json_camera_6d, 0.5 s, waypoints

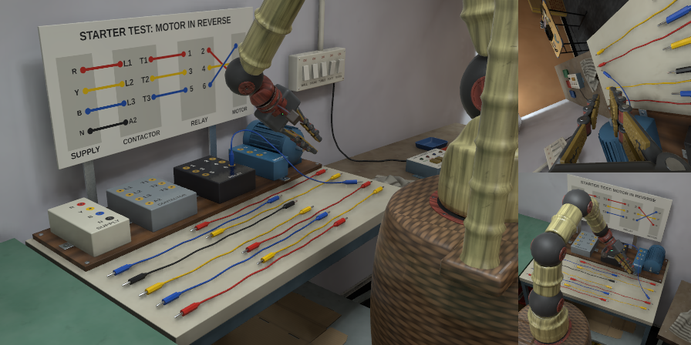R 128 -78 1377, 58 46 68, -61 79 -2, 19. Base. Camera 561, -1 -93 -35
{"arm": {"position": [0.128, -0.078, 1.377], "rotation": [0.545, 0.404, -0.735, -0.609, 0.793, -0.016], "gripper": 0.019}, "base": [0.000, 0.000, 0.000]}

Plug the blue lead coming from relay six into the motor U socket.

{"arm": {"position": [0.165, -0.082, 1.402], "rotation": [-0.284, 0.597, -0.750, -0.830, 0.238, 0.504], "gripper": 0.019}, "base": [0.000, 0.000, 0.000]}
